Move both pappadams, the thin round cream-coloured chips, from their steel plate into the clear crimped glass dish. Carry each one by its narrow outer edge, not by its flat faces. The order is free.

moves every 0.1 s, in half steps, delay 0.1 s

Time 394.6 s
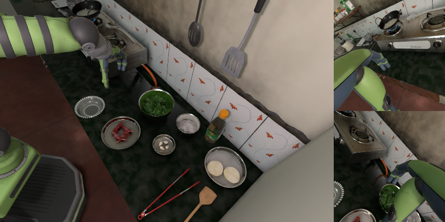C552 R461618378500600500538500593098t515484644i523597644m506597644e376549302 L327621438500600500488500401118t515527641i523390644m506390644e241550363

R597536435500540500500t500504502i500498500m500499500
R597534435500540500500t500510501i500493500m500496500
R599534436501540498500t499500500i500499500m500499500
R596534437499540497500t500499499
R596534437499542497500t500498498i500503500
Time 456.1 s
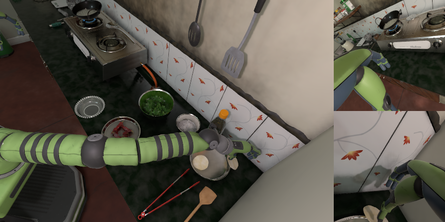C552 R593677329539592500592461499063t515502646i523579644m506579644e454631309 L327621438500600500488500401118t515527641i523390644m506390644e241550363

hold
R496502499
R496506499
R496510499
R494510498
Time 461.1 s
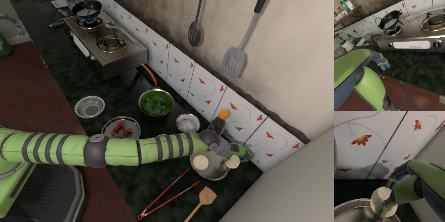C552 R588685329526597500597474499057t515505646i523577644m506577644e455634310 L327621438500600500488500401118t515527641i523390644m506390644e241550363

R494500500
hold
Ri500499500
hold
Rt500500499
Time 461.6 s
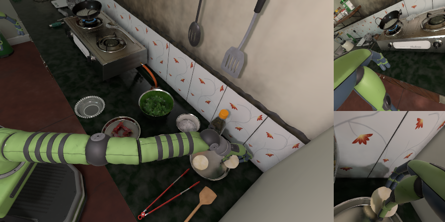C552 R587686329524597500597476499057t515505646i523577644m506577644e455635312 L327621438500600500488500401118t515527641i523390644m506390644e241550363

hold
Rt500502500m500498500
Rt500503501i500497500m500499500
R494498498501500503500
Rt500503501i500497500m500498500
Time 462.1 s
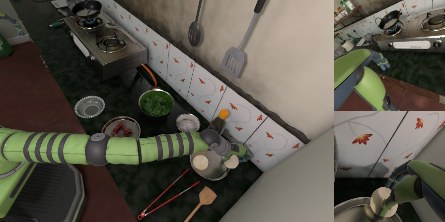C552 R587686329523597500597477499054t515507646i523576644m506576644e455635312 L327621438500600500488500401118t515527641i523390644m506390644e241550363

R492498498
hold
hold
R497496501500500500500t500498499i500501500m500501500
hold
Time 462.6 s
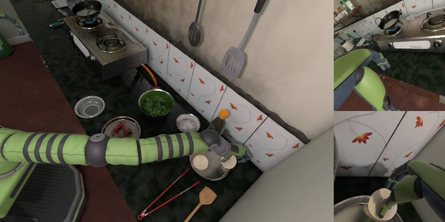C552 R586686329522597500597478499050t515509647i523574644m506574644e455635311 L327621438500600500488500401118t515527641i523390644m506390644e241550363

Rt500498499
hold
hold
R496488499t500496500i500504500m500503500
R494476500t500490499i500509500m500509500
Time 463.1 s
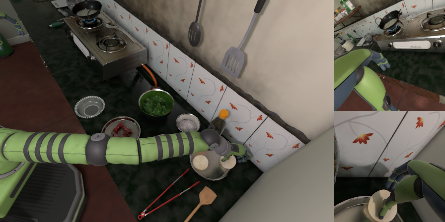C552 R586685329522598500598478499054t515507646i523575644m506576644e455635312 L327621438500600500488500401118t515527641i523390644m506390644e241550363

R485462499t500486498i500514500m500514500
R475458498499498502500t500483498i500516500m500516500
R458462499499496508500t500487500i500512500
R441472502501492517500m500506500
R422486502501488523500
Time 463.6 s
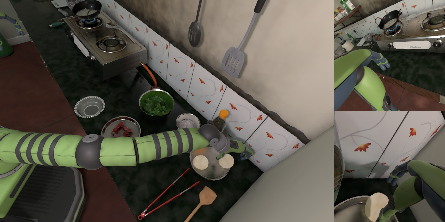C552 R580678330518598500598482501093t515487645i523595644m506595644e452624303 L327621438500600500488500401118t515527641i523390644m506390644e241550363

R410496500500484527500
R408506497498484527500
R417510496499486523500
R430512496500488519500
R443512494499490516500
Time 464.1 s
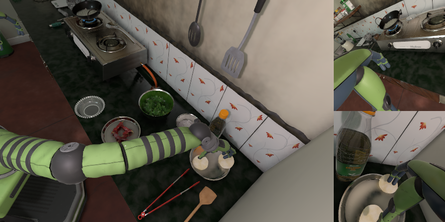C552 R561679329501600499599499512095t515485645i523595644m506595644e447615292 L327621438500600500488500401118t515527641i523390644m506390644e241550363

R457508496500492513500
R467504498499496508500
R480502498501498504500
hold
hold
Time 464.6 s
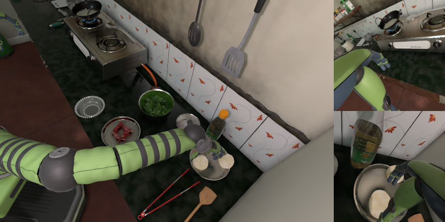C552 R553681329494600499599506516095t515485645i523595644m506595644e444612287 L327621438500600500488500401118t515527641i523390644m506390644e241550363

hold
hold
R499498497499508502500t500506498i500496500m500495500
R497500495499518502500
R496502492501528504500i500496500m500495500
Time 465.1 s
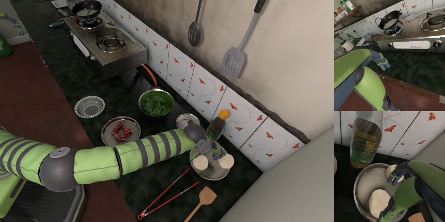C552 R553682328492600499599508511088t515489643i523592644m506592644e444612288 L327621438500600500488500401118t515527641i523390644m506390644e241550363

R495504490501534504500t500503500i500496500m500497500
R496502488501538504500t500503501i500497500
R497502491501538504500t500510503i500493499m500495499
R495504490501538504500t500502501i500499500m500499500
R495504490501538504500t500508502i500494500m500497500
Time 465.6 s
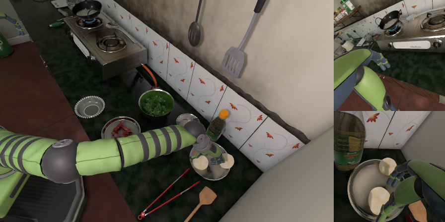C552 R552683327489599503598511485075t515497645i523586644m506587643e445610291 L327621438500600500488500401118t515527641i523390644m506390644e241550363

R494502492501538504500t500496498i500503500m500502500
R496502492500540506500
R498504493500540506500
R497506495501538504500
R497506495503538505500
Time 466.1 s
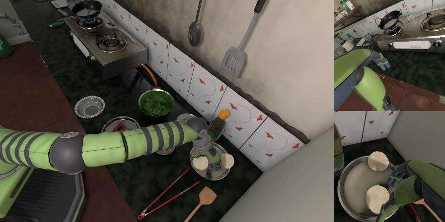C552 R552684325486599507588516456079t515495644i523588644m506588643e447610297 L327621438500600500488500401118t515527641i523390644m506390644e241550363

R497508497503538505500
R497510501503534505500
R497512503503528505500
R499510504501520503500
R499506504501512503500
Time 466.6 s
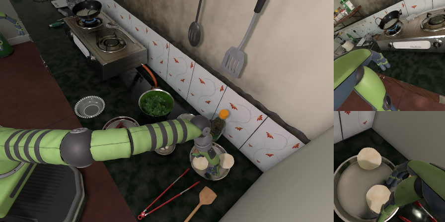C552 R552687326485598514572520434079t515495644i523589644m506588643e449614303 L327621438500600500488500401118t515527641i523390644m506390644e241550363

R492502506500506500500
R484498510
R479496512
R476496515
R475498519
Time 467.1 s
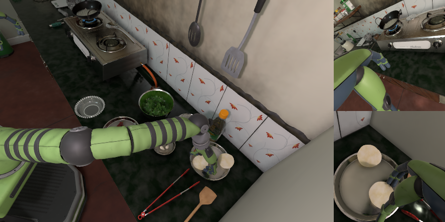C552 R549688328486598514570520431079t515495644i523589644m506588643e449613304 L327621438500600500488500401118t515527641i523390644m506390644e241550363

R476498522
R482498524
R488498523
R493498516
Rm500500501
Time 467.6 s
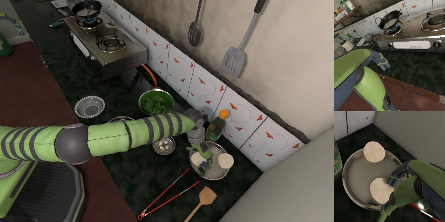C552 R546688333486598514570520431079t515495644i523589644m506589643e448609303 L327621438500600500488500401118t515527641i523390644m506390644e241550363

hold
Ri500499501
hold
hold
R496496499
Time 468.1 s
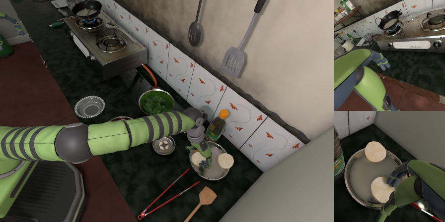C552 R545688334486598514570520431079t515495644i523589644m506589644e448609304 L327621438500600500488500401118t515527641i523390644m506390644e241550363

R499492497
R502490486
R510492476
R513496466i500500499
R512500468
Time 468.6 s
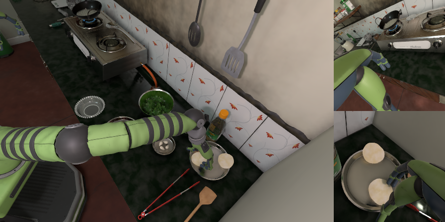C552 R547687331485598514570520431079t515495644i523588644m506589644e448610303 L327621438500600500488500401118t515527641i523390644m506390644e241550363

R507504477
R503506490i500501500
R499504497
hold
hold
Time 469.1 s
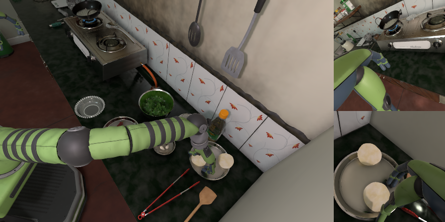C552 R548688328485598514570520431079t515495644i523588644m506589644e448612303 L327621438500600500488500401118t515527641i523390644m506390644e241550363

hold
R505498510500506500500
R513498519500514500500
R517498525500516500500
R515500520500514500500
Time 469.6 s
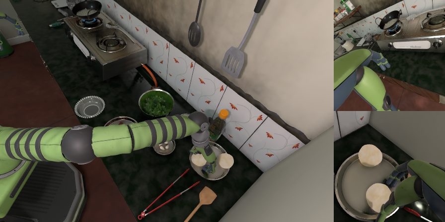C552 R550688331486598515565521427079t515495644i523589644m506589644e450615307 L327621438500600500488500401118t515527641i523390644m506390644e241550363

R507498511500508500500
hold
Rm500500499
R498498499
hold
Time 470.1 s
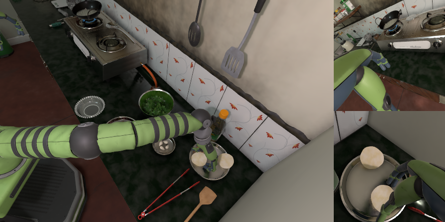C552 R551688332487598516562521424079t515495644i523589644m506588644e451617310 L327621438500600500488500401118t515527641i523390644m506390644e241550363

hold
R494498504
R493498508
R494498513
R498498514
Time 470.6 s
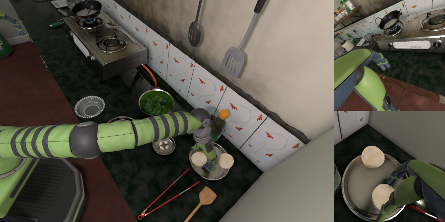C552 R551688333487598516562520424079t515495644i523589644m506588643e451617310 L327621438500600500488500401118t515527641i523390644m506390644e241550363

R501498515
R503498516
R506498515
R504498512
R501498509
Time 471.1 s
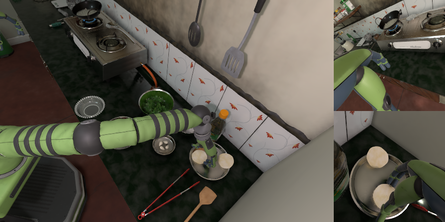C552 R552688337487598516562521424079t515495644i523589644m506589643e452618313 L327621438500600500488500401118t515527641i523390644m506390644e241550363

R499498504i501499501
hold
hold
R501498504
R503498509
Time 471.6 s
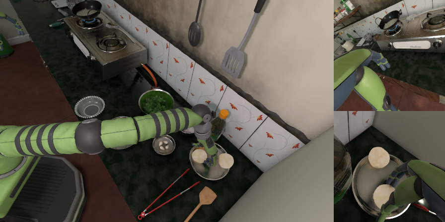C552 R552688338487598516562520424079t515495644i524588644m506589643e452619315 L327621438500600500488500401118t515527641i523390644m506390644e241550363

R501498515i500501500
R497498516
R490498518500498500500i499501499
R484500518500496500500m500500501
R482498517
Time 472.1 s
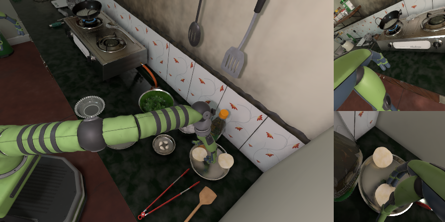C552 R552688342487598515563520425079t515495644i523589644m506589643e453620317 L327621438500600500488500401118t515527641i523390644m506390644e241550363

R480500515502496501500
R482500515502494501500
R485502514502494501500m501498501
R488502511
Rm501498501
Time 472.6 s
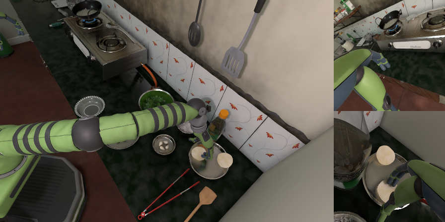C552 R549688345487598514566519427080t515495644i523589643m506589643e451616315 L327621438500600500488500401118t515527641i523390644m506390644e241550363

Rm500498501
hold
hold
R499492496
R503484490
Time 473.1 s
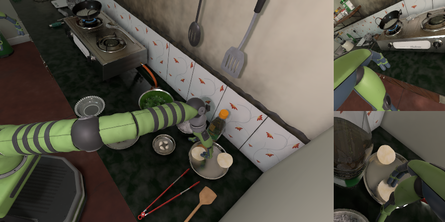C552 R549688345487598514566520427079t515495644i523589643m507587644e451615315 L327621438500600500489500401118t515527641i523390644m506390644e241550363

R507478485497498495500m499500500
R509476484491496489500m500501499
R514478482483492482500
R520480477480490479500m500501500
R521486473475490475500
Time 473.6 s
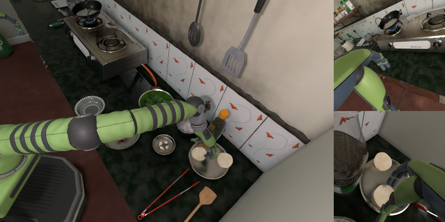C552 R552684342493600507570510429079t515495644i523589643m506588644e450613315 L327621438500600500488500401118t515527641i523390644m506390644e241550363

R522486471473490472500
R523488474472490470500
R524490470472490470500
R528494467473490468500
R531498464473492468500
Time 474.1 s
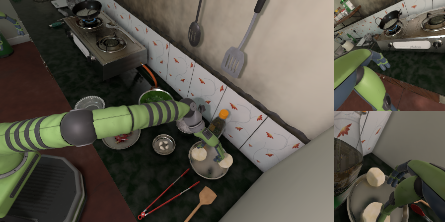C552 R560681333519597484574475437079t515495644i523589643m506588644e448606315 L327621438500600500488500401118t515527641i523390644m506390644e241550363

R531500464475492469500
R528504465478494472500
R524508470484496478500e508520496
R518512476488496486500
R512516483494498492500
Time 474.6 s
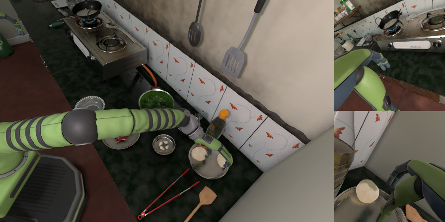C552 R568683326538588470569452446079t515495644i523589643m506588644e449608315 L327621438500600500488500401118t515527641i523390644m506390644e241550363

R503514490
R499510496
hold
hold
hold
